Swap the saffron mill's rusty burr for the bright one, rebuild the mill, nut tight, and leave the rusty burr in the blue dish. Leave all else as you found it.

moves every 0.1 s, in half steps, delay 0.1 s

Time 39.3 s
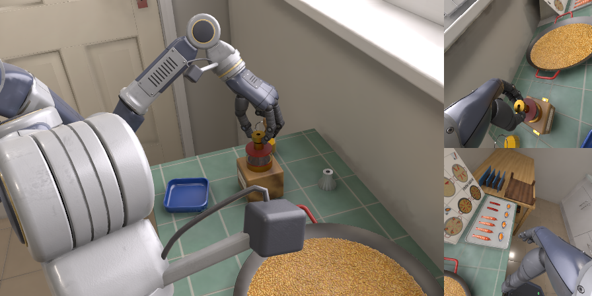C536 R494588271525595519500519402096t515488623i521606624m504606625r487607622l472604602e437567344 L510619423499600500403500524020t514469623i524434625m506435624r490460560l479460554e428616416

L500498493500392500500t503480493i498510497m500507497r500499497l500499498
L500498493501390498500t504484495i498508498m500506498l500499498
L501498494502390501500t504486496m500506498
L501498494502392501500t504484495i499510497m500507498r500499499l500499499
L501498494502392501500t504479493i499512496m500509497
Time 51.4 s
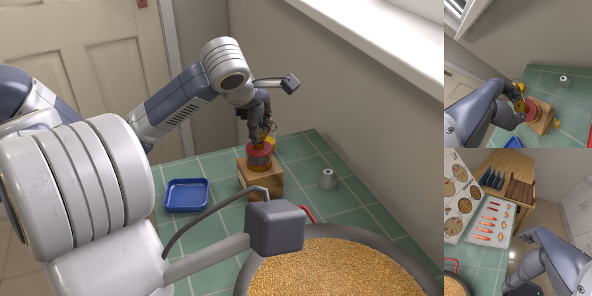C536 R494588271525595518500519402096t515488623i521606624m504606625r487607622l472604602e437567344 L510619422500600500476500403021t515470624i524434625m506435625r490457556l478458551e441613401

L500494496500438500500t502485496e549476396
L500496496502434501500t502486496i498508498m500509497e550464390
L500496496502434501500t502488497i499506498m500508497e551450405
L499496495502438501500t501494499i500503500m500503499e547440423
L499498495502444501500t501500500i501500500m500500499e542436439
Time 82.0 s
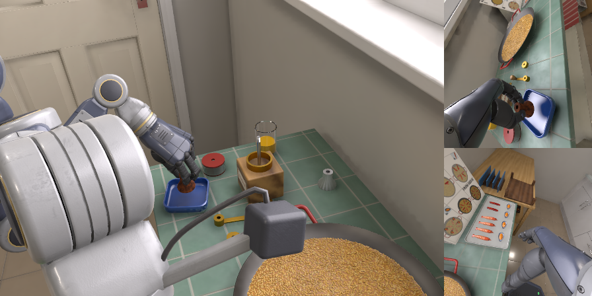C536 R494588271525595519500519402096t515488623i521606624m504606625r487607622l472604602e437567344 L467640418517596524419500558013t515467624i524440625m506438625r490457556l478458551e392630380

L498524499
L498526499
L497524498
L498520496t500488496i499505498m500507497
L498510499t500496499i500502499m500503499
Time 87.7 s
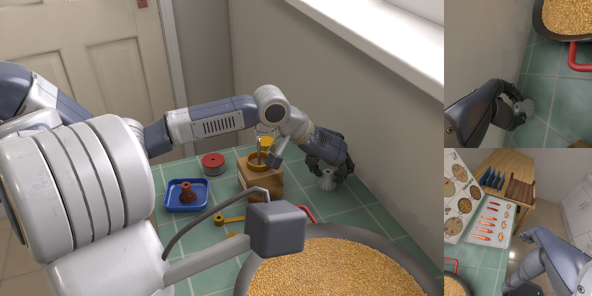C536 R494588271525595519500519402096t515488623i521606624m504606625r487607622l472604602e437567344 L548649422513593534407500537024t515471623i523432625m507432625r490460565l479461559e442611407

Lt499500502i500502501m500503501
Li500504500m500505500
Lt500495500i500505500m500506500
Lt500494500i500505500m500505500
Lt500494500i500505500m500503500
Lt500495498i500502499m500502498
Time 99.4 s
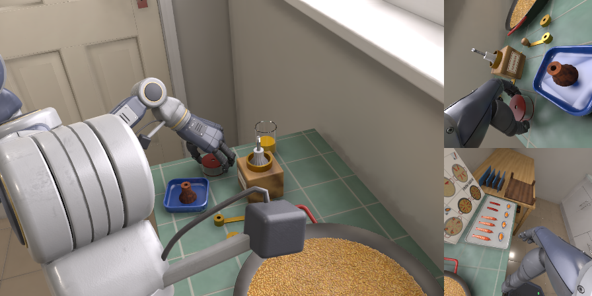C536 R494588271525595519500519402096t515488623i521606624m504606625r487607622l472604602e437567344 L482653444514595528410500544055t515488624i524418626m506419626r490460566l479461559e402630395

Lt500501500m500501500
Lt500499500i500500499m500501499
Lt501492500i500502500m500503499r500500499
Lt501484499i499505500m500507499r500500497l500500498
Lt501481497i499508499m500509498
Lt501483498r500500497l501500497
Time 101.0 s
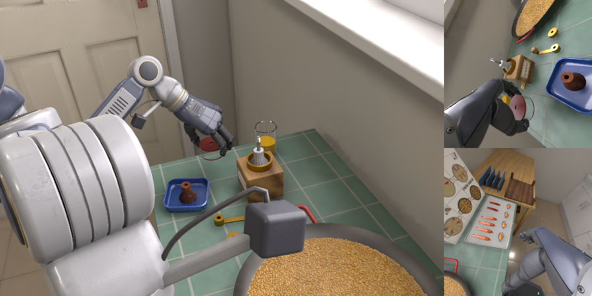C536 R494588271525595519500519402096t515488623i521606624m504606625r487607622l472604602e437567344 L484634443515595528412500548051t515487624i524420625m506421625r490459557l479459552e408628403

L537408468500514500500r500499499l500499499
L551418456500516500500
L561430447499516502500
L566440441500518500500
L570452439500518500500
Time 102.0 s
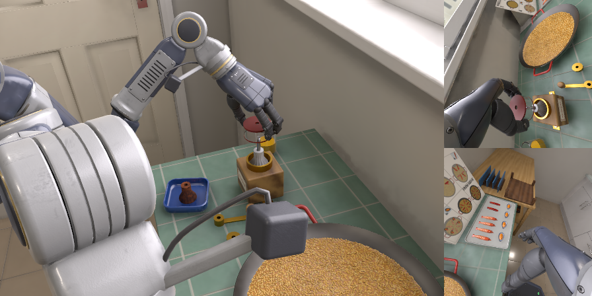C536 R494588271525595519500519402096t515488623i521606624m504606625r487607622l472604602e437567344 L510617422521595523426500567051t515487624i524420625m506421625r490458556l478458551e427618414

L497520498
hold
L498500499t500482497r500499500
hold
hold
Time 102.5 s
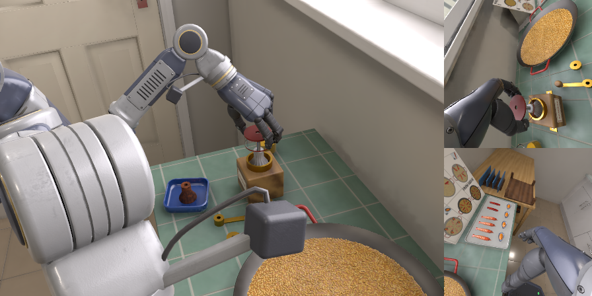C536 R494588271525595519500519402096t515488623i521606624m504606625r487607622l472604602e437567344 L510620422521595523426500567051t515487624i524420625m506421625r490457556l478458551e426619413

hold
L498502499502500501500
L499506497503500502500
L498506496
L498506496
L498506499
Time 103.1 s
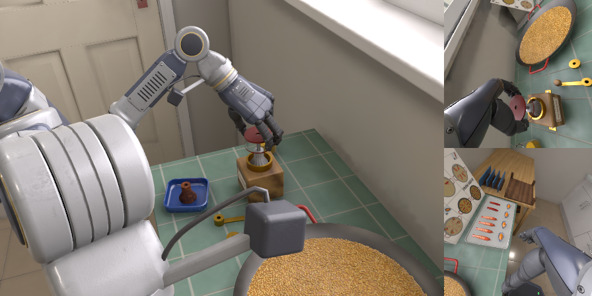C536 R494588271525595519500519402096t515488623i521606624m504606625r487607622l472604602e437567344 L509621422520595525426498567051t515487624i524420625m506421625r490457556l478458551e425619412

L498506499
hold
hold
hold
L501504498
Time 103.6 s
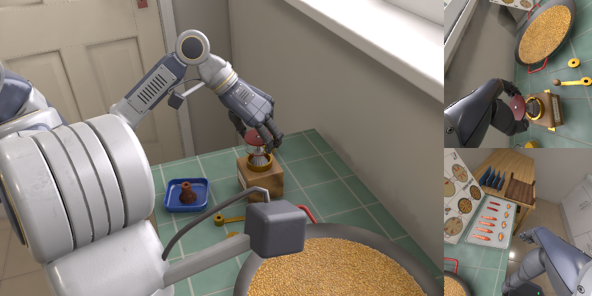C536 R494588271525595519500519402096t515488623i521606624m504606625r487607622l472604602e437567344 L510623422520595525426498567051t514486624i524420625m506421625r490457556l478458551e425620412

L501510498
L495510497
L490506497
L497504498
L502504501
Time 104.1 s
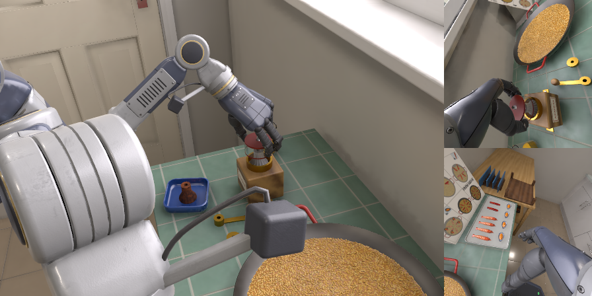C536 R494588271525595519500519402096t515488623i521606624m504606625r487607622l472604602e437567344 L509625422521595525426499567051t513486624i524420625m506420625r490457556l478458551e424621411

hold
L498504499
L497504498
Lt503482498
hold
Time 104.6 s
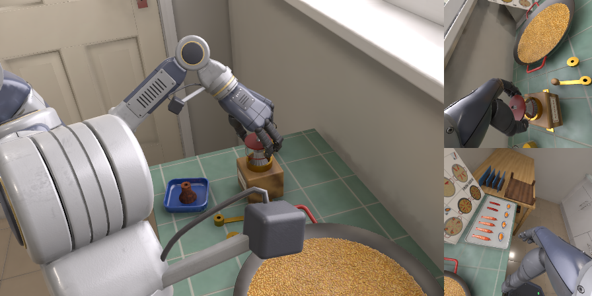C536 R494588271525595519500519402096t515488623i521606624m504606625r487607622l472604602e437567344 L510625422521595525426499567051t514486624i523420625m506421625r490457556l478458551e424621411

hold
L499500495
L499498495
L500498500
L500498504
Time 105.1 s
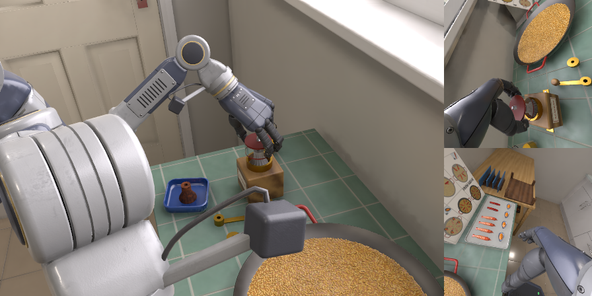C536 R494588271525595519500519402096t515488623i521606624m504606625r487607622l472604602e437567344 L510625422520595525426499567051t515487624i523421625m506421625r490457556l478458551e424620411

L495500501
L491498495
L498498496
L504500498
L497498501
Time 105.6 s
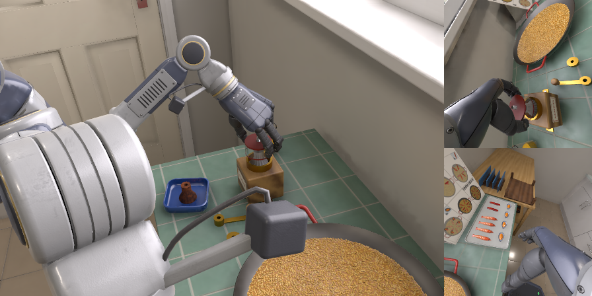C536 R494588271525595519500519402096t515488623i521606624m504606625r487607622l472604602e437567344 L510626422520595524426498567051t515486624i524420625m506420625r490457556l478458551e424621411

L492498502
L493500500
L497502498
hold
hold
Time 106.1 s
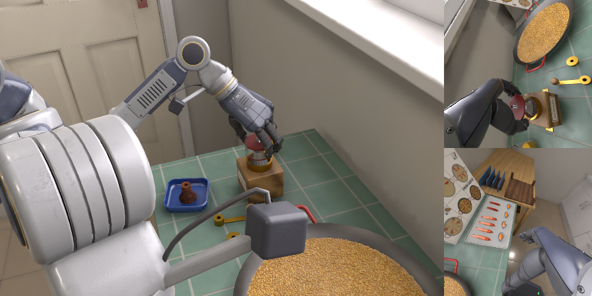C536 R494588271525595519500519402096t515488623i521606624m504606625r487607622l472604602e437567344 L509626422520595525426499567051t515486624i524419625m506420625r490457556l478458551e423621411

hold
L497508498
L497516498
L498516499
L498514499t501487498i499507499m500508498
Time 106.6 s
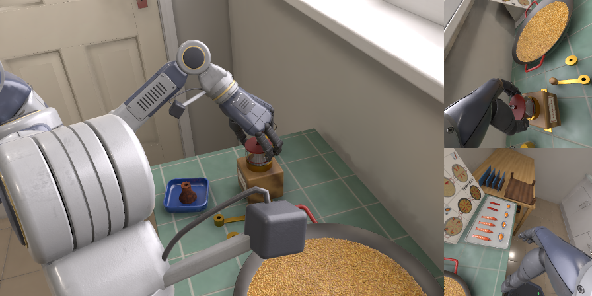C536 R494588271525595519500519402096t515488623i521606624m504606625r487607622l472604602e437567344 L509629422520595525426499567051t515486624i524420625m506420625r490457556l478458551e422622410

L497508498t500496500i500502500m500503500
L497502498t500501500i500499500m500499500
Lt500502500i500498500m500498500
Lt500503500i500497500m500497500
Lt500504500i500496500m500496500
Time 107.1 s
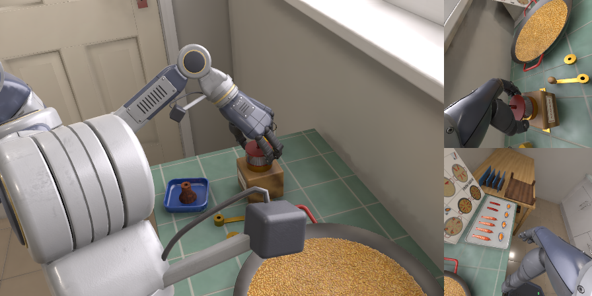C536 R494588271525595519500519402096t515488623i521606624m504606625r487607622l472604602e437567344 L509630422520595525426498567057t515488624i524417625m506417626r490457556l478458551e422622410

Lt500506500i500494500m500494500r500501502l500500503
Li500497500m501496500r500502506l500501503
Lr500501504l501502506
Ll500501503
Lr500500502l500500503
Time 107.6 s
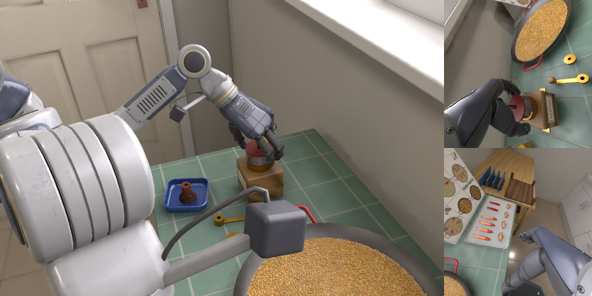C536 R494588271525595519500519402096t515488623i521606624m504606625r487607622l472604602e437567344 L509630422520595525426498567067t515494624i524412625m506412626r490459561l478460556e422622410

Ll500500502
Lr500500502
Lr500500502l500500501
Ll500500501
L498496499i500499500r500500502
L498482499
L498466496t500496500i500505500m500504500r500501502l501501501
L489454487498492503500t500488500i500512500m500512500
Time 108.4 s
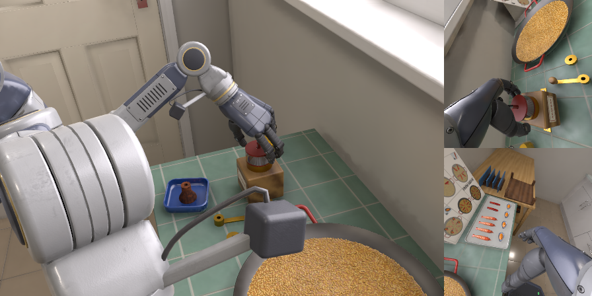C536 R494588271525595519500519402096t515488623i521606624m504606625r487607622l472604602e437567344 L509626422520595525426499567066t515493624i524413625m506413626r490459566l478460559e423621411

L478452478495482504500t500488500i500512500m500512500
L470470469493474505500t500489500i500511500m500512499
L465494461490468506500t500497500i500505500m500506499
L462504457489466507500t500498500i500504500m500504500
L460506458489466507500t500497500m500501500
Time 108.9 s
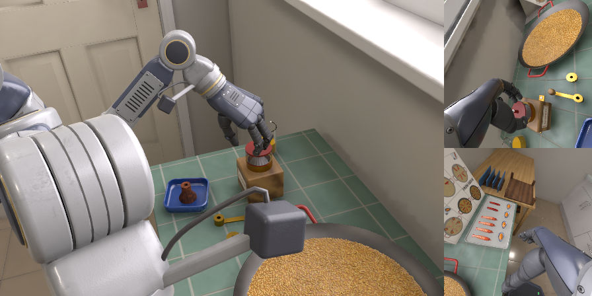C536 R494588271525595519500519402096t515488623i521606624m504606625r487607622l472604602e437567344 L501621414510597521412499547038t515481624i524428625m506428625r490460566l479461560e421623406

L460508461488466505500i500502500m500502500r500500499l500500499
L462512462487464502500i500501500m499500500r499500500l500500499
L462520462487464502500i500499500m500499500l500499500
L464528463486466504500i500499500m500499500l500500501
L466540467487466502500
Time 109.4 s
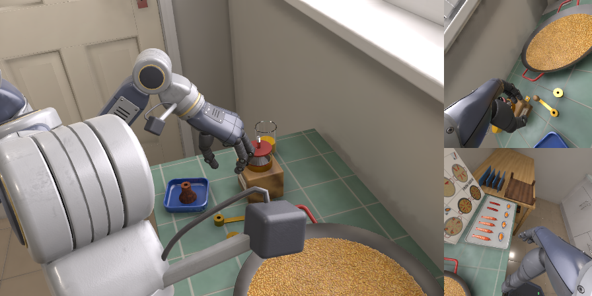C536 R494588271525595519500519402096t515488623i521606624m504606625r487607622l472604602e437567344 L491626403501599510401500515035t515478624i524429625m506428625r490460566l479461560e411628397

L470554471488466500500r501500500
L478572478490470501500
L486582485491476499500
L491568492494484499500
L495544497496490500500
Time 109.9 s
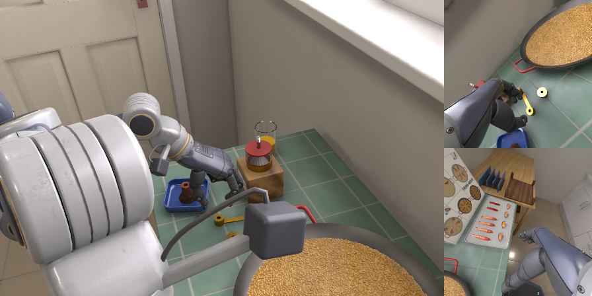C536 R494588271525595519500519402096t515488623i521606624m504606625r487607622l472604602e437567344 L486644398500600501401500490035t515478624i524428625m506428625r491460566l479461560e393631385

L498520499
hold
L498500499
hold
L498500499
L498510499
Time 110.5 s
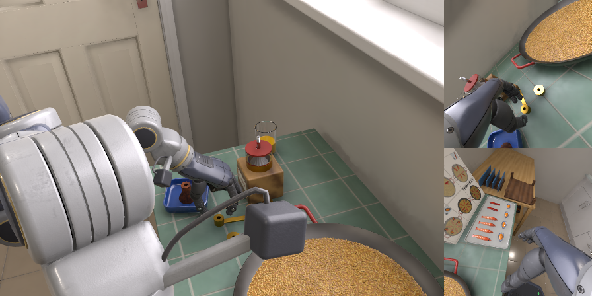C536 R494588271525595519500519402096t515488623i521606624m504606625r487607622l472604602e437567344 L486647398500600500401500488035t515478624i524428625m506428625r491460566l479461560e392630384

L498522499t500498500i500503500m500503500
L498526499t501494499m500502499r500500499l500500499
L498524499t500498500m500502500r499500500
L498514499t501494499i500503500m500503500r500500499
Lt500501500i500500501m500501500r500500501
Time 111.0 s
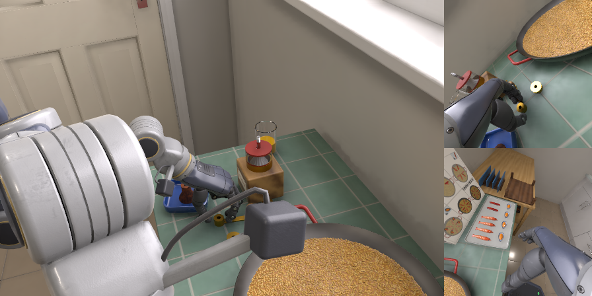C536 R494588271525595519500519402096t515488623i521606624m504606625r487607622l472604602e437567344 L486653398500600500401499488027t515474624i524432625m506431625r490460566l478461559e389630383

Li500499500
Lt500498501i500504500m500503501
Li500506500m500504501
Lt500496500i500506500m500505500
Lt500495500i500507500m500506500r500500499
Lt499495500i500507500m500506500
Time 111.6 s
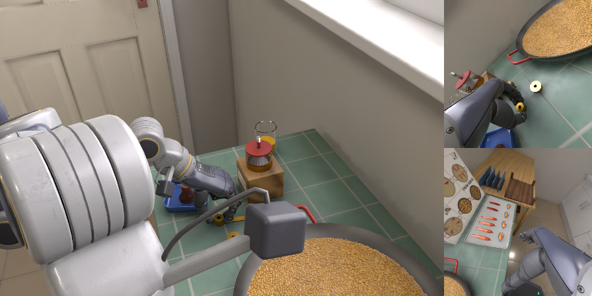C536 R494588271525595519500519402096t515488623i521606624m504606625r487607622l472604602e437567344 L486653398500600500401500488019t515470625i524437626m506436625r490460567l478461559e389630383

Lt499500500i500502500m500505500
Lt500494498i499504498m500502498
Lt502486495i498506497m500505497r500499498l501499498
Lt503478493i498510497m500508496r500500497
Lt502482494i498509497m500507497r500500497l501500497
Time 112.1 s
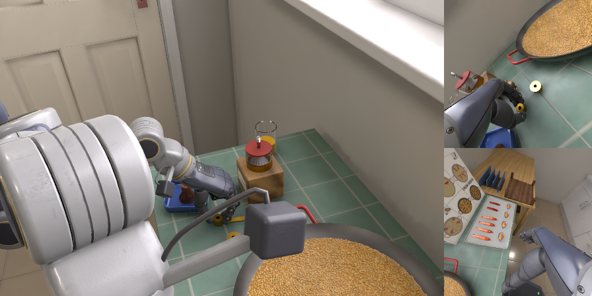C536 R494588271525595519500519402096t515488623i521606624m504606625r487607622l472604602e437567344 L486653398500600500401500488014t515469624i524440626m506439625r490459565l479460558e389630383

Lt502486496i499508498m499506498r500500497l500500498
Lm499506497r500500497l500500498
Lr500500497l500500498
Lr500500497l500499498
hold
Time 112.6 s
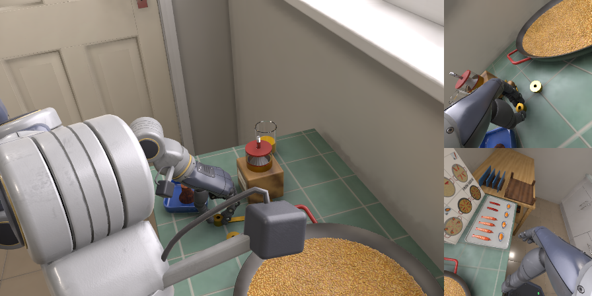C536 R494588271525595519500519402096t515488623i521606624m504606625r487607622l472604602e437567344 L486653398500600500401500488014t515469624i524441626m506439625r491460560l479460554e389630383

Li498507497m500506498r500499497l500499498
hold
L497500501
Lr499499499l500499499
hold
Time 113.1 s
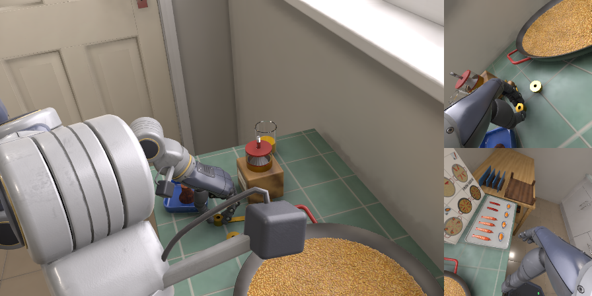C536 R494588271525595519500519402096t515488623i521606624m504606625r487607622l472604602e437567344 L486653398500600500401500488014t515468624i524440625m506439625r490458557l478458552e389630383

L500500500
Lt501486496r500498499
hold
L498492499
L498478499501498498500
L498454499501492498500
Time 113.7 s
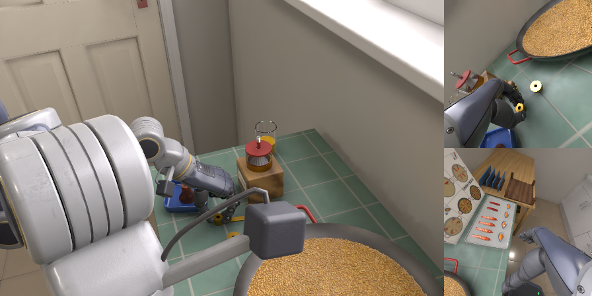C536 R494588271525595519500519402096t515488623i521606624m504606625r487607622l472604602e437567344 L486652398500600500401500488014t515468624i524441625m506439625r490457556l478458551e390630383

L498428499500484500500
L498410499501480498500t501485496m500507497
L500402500501476498500t502483494i499508497m500508496
L504404505501472498500t502482494i498509497m500509496
L514412513501468498500t502481493i498510496m499510495
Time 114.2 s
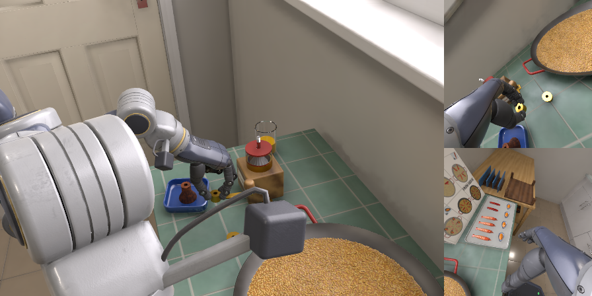C536 R494588271525595519500519402096t515488623i521606624m504606625r487607622l472604602e437567344 L486631398501600501404501471013t515467624i524441625m506439625r490457556l478458551e404630391

L520426521501466498500e589480542
L526444527501466498500i498510497e578476536
L530458531501464498500
L532468532501464498500
L535478534504466498500
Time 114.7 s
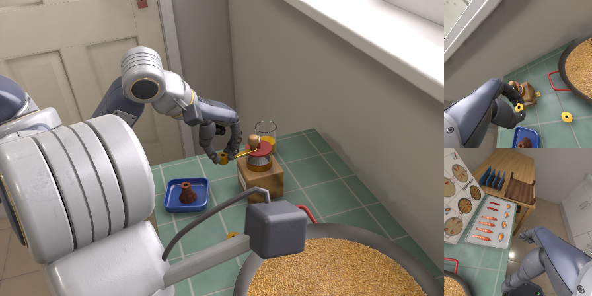C536 R494588271525595519500519402096t515488623i521606624m504606625r487607622l472604602e437567344 L493615406503600502419503441013t515467624i523440626m505439625r490457556l478458551e424624399

L537484535504466498500
L538488538502464497500
L540492539502464497500
L538494538504466498500
L534494536503468499500
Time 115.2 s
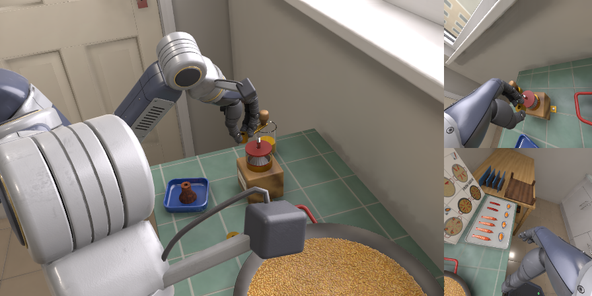C536 R494588271525595519500519402096t515488623i521606624m504606625r487607622l472604602e437567344 L504612416503600505443506418013t515467624i523440626m505439625r490457556l478458551e435618401

L528500528503476499500
L516512516503484499500
L507514508501492498500
L502508501
L498500499501500498500
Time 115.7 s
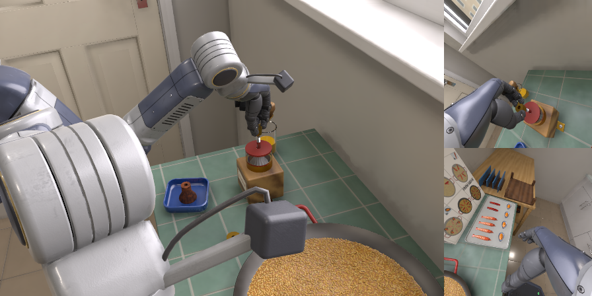C536 R494588271525595519500519402096t515488623i521606624m504606625r487607622l472604602e437567344 L510614422502600506458507410013t515467624i523440626m505439625r490457556l478458551e438616401

hold
hold
hold
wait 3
L499500495
L500504493499500497500
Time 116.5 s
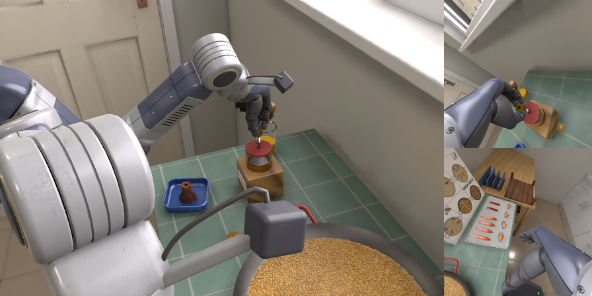C536 R494588271525595519500519402096t515488623i521606624m504606625r487607622l472604602e437567344 L510614422503600507458507410013t515467624i523440626m505439625r490457556l478458551e438616401

L500508496
L498508499
L498506499
L498506499
hold
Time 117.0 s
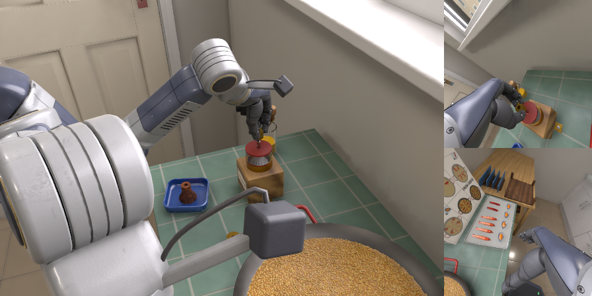C536 R494588271525595519500519402096t515488623i521606624m504606625r487607622l472604602e437567344 L510616422504600506458508410013t515467624i523441626m505439625r490457556l478458551e437617400

hold
L498502496t501482494
L499498495
L499498497
L500498500
